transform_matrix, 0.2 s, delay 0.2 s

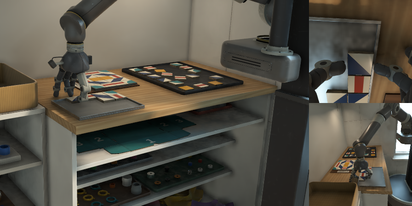R 552 475 17, 2 0 -100, 100 -3 2, 50, tips 0 -39 159, 30 94 176, 0 35 161, -30 94 176. Base. Camera -820 1243 498, 73 -61 -30, -63 -78 4
matrix: 0.025 0.999 0.024 0.552 1.000 -0.025 -0.002 0.475 -0.002 0.024 -1.000 0.017; gripper: 0.050; thumb: 0.000 -0.039 0.159; index: 0.030 0.094 0.176; middle: 0.000 0.035 0.161; ring: -0.030 0.094 0.176
base: 0.000 0.000 0.000

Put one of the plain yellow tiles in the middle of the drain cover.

matrix: 0.043 0.999 0.022 0.554 0.999 -0.043 -0.003 0.470 -0.002 0.022 -1.000 0.032; thumb: 0.000 -0.038 0.159; index: 0.030 0.109 0.169; ring: -0.030 0.109 0.169
